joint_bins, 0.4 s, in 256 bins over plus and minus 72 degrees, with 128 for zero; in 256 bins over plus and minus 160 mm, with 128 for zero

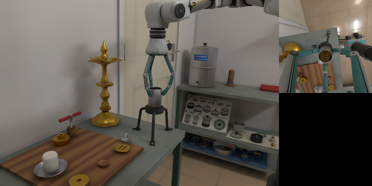R joints 116 52 -118 129 96 -74 -70, 472 -194 179, -1 0 -100, -79 61 0, 48, tips 0 -32 199, 26 15 200, -26 15 199. Torso joints 349. Camera 78 528 400, 52 -81 -27, -84 -55 2

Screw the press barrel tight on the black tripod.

128 128 128 128 128 128 156 44 128 142 123 111 118 121 145 118 121 128
